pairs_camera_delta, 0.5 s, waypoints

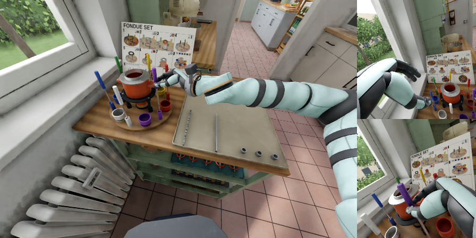R -71 -121 398, -95 22 23, -3 -78 63, 1, tips 14 29 104, 13 50 105, 6 37 52. L -253 -174 60, 36 24 90, 42 82 -39, 45, tips 12 -10 104, 20 -67 105, 6 -68 105. Base. Head -6 36. Camera 425, 3 -65 -76

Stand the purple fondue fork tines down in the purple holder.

R: position x=+2 y=+23 z=+27 rotation rx=+0.5 ry=-0.3 rz=+0.3 grip=-1 thumb thumb_x=+1 thumb_y=+13 thumb_z=-5 index index_x=+2 index_y=-13 index_z=-5 middle middle_x=+0 middle_y=+0 middle_z=+0 | L: position x=+0 y=+0 z=+0 rotation rx=-0.1 ry=+0.0 rz=+0.0 grip=+1 thumb thumb_x=+0 thumb_y=+0 thumb_z=+0 index index_x=+0 index_y=+0 index_z=+0 | base forward=+0 left=+0 turn_left=+0.0
